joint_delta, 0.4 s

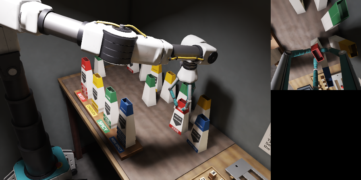R joints 75 55 -89 53 -90 75 -128, 608 -478 956, 0 0 -100, 59 -81 0, 35, tips 0 -23 199, 22 13 199, -20 10 199. Torso joints 517. Base. Camera -37 -1039 1616, 46 67 -58, 84 -55 3

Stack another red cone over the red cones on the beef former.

R546537482607494531572484t500503499i494496498m504500499 B500500500
